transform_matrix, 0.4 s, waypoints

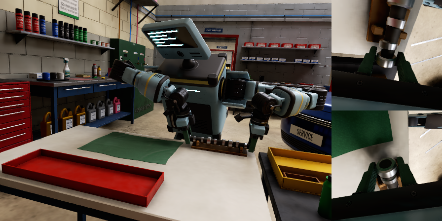R 334 97 35, -30 18 -94, -95 -17 28, 39. L 287 366 39, -25 -13 -96, -95 -17 27, 39. Base. Camera 1301 417 354, -89 -41 -19, -43 90 6
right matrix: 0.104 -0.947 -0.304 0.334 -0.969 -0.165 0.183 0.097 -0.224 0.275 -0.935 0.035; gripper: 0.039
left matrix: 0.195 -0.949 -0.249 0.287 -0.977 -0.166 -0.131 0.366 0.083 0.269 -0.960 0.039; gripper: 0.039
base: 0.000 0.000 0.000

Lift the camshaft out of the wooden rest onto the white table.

right matrix: 0.103 -0.948 -0.302 0.336 -0.969 -0.163 0.184 0.097 -0.223 0.273 -0.936 0.049; gripper: 0.000
left matrix: 0.186 -0.950 -0.249 0.287 -0.979 -0.158 -0.128 0.366 0.083 0.268 -0.960 0.053; gripper: 0.029
